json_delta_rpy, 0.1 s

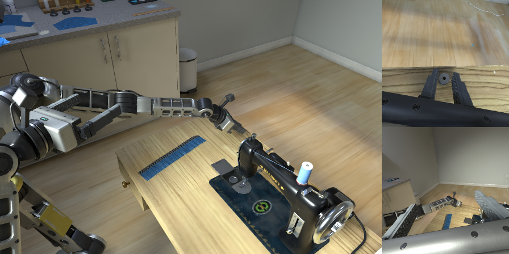R 360 71 1195, 33 94 -7, 94 -32 12, 110. L 660 585 780, 66 38 -64, 50 -87 0, 26. Camera 660 -368 1537, -17 76 -63, 98 21 0

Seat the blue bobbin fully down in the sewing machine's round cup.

{"left": {"grip": 0.10}}
